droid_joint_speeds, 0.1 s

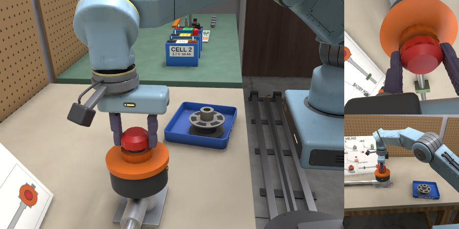R joints -54 54 -24 51 -7 91 98, 539 472 145, 1 2 -100, -100 0 -1, 45. Torso joints 513. Camera 382 917 426, 14 -87 -46, -99 -14 -3

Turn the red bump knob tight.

[-0.26, -0.07, -0.54, 0.34, 0.42, -0.11, 1.91, 0.50, 0.000]
